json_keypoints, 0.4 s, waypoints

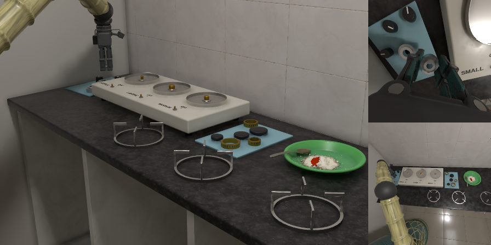R 883 84 117, -1 0 -100, -67 -74 0, 36. Base. Camera -444 -1576 597, 69 64 -34, 67 -74 -2
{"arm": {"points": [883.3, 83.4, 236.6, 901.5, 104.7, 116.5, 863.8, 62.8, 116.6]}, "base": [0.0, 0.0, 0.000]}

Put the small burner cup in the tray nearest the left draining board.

{"arm": {"points": [921.1, -59.7, 257.4, 936.9, -41.1, 137.3, 903.4, -78.3, 137.6]}}
